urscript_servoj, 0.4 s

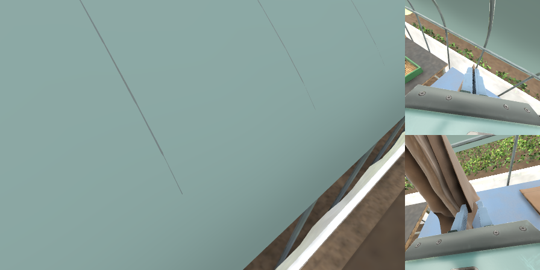R joints 75 16 -85 103 9 -85 84, 580 10 278, 93 4 -37, 5 -100 -1, 25. L joints 126 3 -96 58 60 -90 73, 640 69 600, 82 38 -42, 42 -91 0, 3. Torso joints 442. Base. Camera 1344 -1074 1065, -57 49 -66, 64 77 2
servoj([1.3092, 0.2845, -1.4819, 1.7934, 0.1493, -1.4760, 1.4657]) # right
rq_move(198) # right
servoj([2.2069, 0.0462, -1.6835, 1.0103, 1.0435, -1.5690, 1.2785]) # left
rq_move(248) # left
set_torso([0.442])
set_base([0.000, 0.000, 0.0000])

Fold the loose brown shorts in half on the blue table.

servoj([1.3082, 0.2841, -1.4815, 1.7885, 0.1479, -1.4699, 1.4648]) # right
servoj([2.2078, 0.0460, -1.6837, 1.0115, 1.0421, -1.5702, 1.2802]) # left
rq_move(255) # left
